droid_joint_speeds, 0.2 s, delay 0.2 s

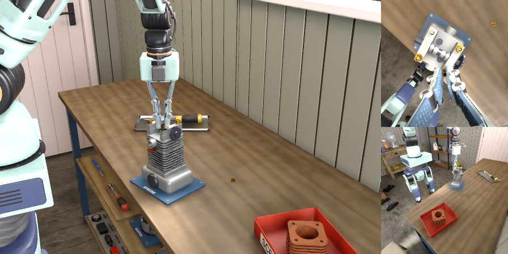R joints 15 35 50 116 -37 46 -9, 415 189 227, 0 1 -100, 92 -40 -1, 9. Torso joints 453. Base. Camera 97 -823 680, 33 85 -41, 93 -38 -3

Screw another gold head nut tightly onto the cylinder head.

[-0.38, -0.18, -0.51, 0.00, 0.45, -0.16, 1.63, 1.00, 0.000, 0.000, 0.000, 0.00]
